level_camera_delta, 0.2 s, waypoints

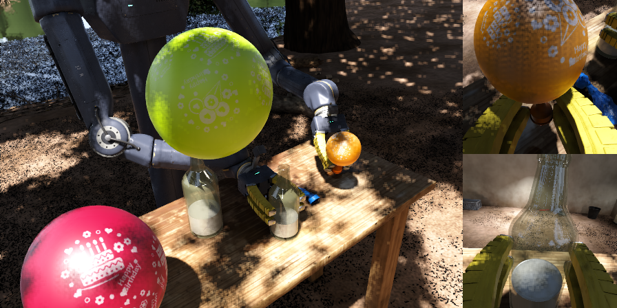R 90 538 659, 50 9 -86, -86 0 -50, 68. L 257 538 833, 6 59 -80, -100 -1 -8, 29. Camera 616, -4 49 87, 100 8 0

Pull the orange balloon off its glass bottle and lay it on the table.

R500500500500500500491 L502537499501496499471
